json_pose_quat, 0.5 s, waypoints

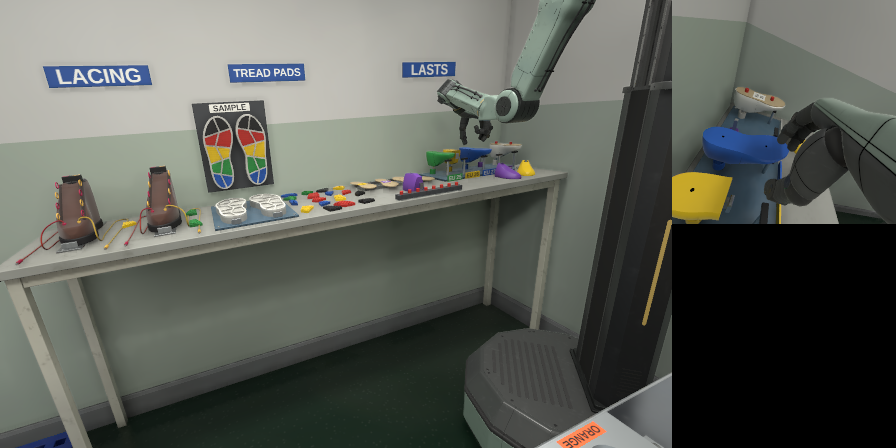R 316 -524 979, -2 -28 -96, -86 -49 16, 57, tips 20 18 149, 31 94 150, 8 94 150, -13 48 79. Base. Camera 292 1084 1111, 38 -87 -31, -92 -38 -7
{"arm": {"position": [0.316, -0.524, 0.979], "rotation": [0.126, 0.861, -0.489, 0.062], "gripper": 0.057, "thumb": [0.020, 0.018, 0.149], "index": [0.031, 0.094, 0.150], "middle": [0.008, 0.094, 0.150], "ring": [-0.013, 0.048, 0.079]}, "base": [0.000, 0.000, 0.000]}

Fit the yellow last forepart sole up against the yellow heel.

{"arm": {"position": [0.178, -0.555, 0.963], "rotation": [0.132, 0.771, -0.613, 0.110], "gripper": 0.058, "thumb": [0.019, 0.018, 0.149], "index": [0.031, 0.095, 0.150], "ring": [-0.013, 0.048, 0.080]}}
